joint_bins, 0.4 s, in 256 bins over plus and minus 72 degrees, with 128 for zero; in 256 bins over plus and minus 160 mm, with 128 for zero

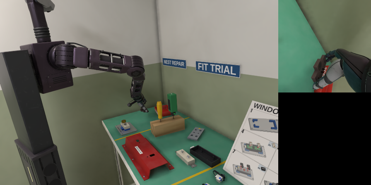R joints 75 29 -127 80 -1 -24 66, 573 -107 74, 40 -23 -88, 55 83 3, 73, tips 12 -4 105, 20 84 105, 5 80 105, -8 35 47, -18 34 43. Torso joints 801. Base. Camera -308 -937 549, 68 67 -28, 67 -73 -11

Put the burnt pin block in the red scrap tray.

128 120 125 116 132 131 133 184 128 128 128 128 128 128 128 128 128 128 129 127 128 128 128 127 128 128 128
